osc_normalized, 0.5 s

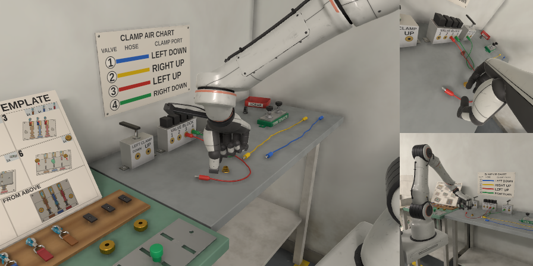R 526 44 46, 1 -2 -100, 54 -84 2, 12, tips 25 43 155, 25 91 156, 9 62 105, -14 57 94, -30 55 85. Base. Camera -45 627 479, 69 -62 -38, -67 -74 0

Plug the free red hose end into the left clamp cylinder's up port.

[0.018, 0.024, -0.076, -0.004, 0.001, 0.008, 0.83, 0.000, 0.000, 0.000, 0.000, 0.000, 0.000, 0.000, 0.000, 0.000, 0.000, 0.000, 0.000, 0.000, 0.000, 0.000, 0.000, 0.000, 0.000]
